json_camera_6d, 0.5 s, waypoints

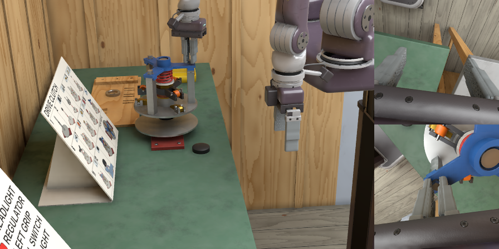R 9 -201 1893, 4 91 42, -94 -11 32, 12. L 217 23 1374, 3 91 42, 9 42 -91, 94. Base. Camera 856, -3 -91 -42
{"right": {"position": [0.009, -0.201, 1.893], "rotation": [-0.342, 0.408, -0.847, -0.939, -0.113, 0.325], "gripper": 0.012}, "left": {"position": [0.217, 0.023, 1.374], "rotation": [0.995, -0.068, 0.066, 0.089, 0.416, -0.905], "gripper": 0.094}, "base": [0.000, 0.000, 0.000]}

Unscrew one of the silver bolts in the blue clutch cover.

{"right": {"position": [0.009, -0.201, 1.894], "rotation": [0.731, 0.262, -0.631, -0.682, 0.332, -0.652], "gripper": 0.000}, "left": {"position": [0.218, 0.024, 1.375], "rotation": [0.996, -0.067, 0.067, 0.089, 0.416, -0.905], "gripper": 0.094}, "base": [0.000, 0.000, 0.000]}
